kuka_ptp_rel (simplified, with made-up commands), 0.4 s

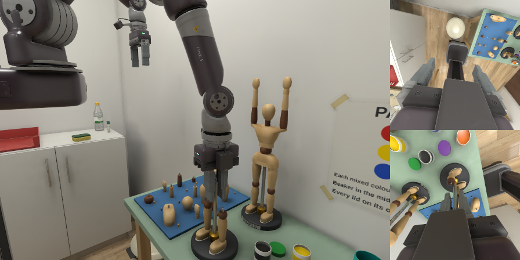R joints 39 36 61 65 0 19 64, 345 -421 144, 0 0 -100, -97 23 0, 21. L joints -14 8 10 106 0 56 14, 401 103 490, 0 0 -100, 0 -100 0, 94. Torso joints 856. Base. Camera 24 -757 400, 60 77 -21, 79 -61 0

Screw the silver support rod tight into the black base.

R: PTP_REL {A1 0.20, A2 0.38, A3 -0.81, A4 0.51, A5 0.69, A6 0.09, A7 -44.20}
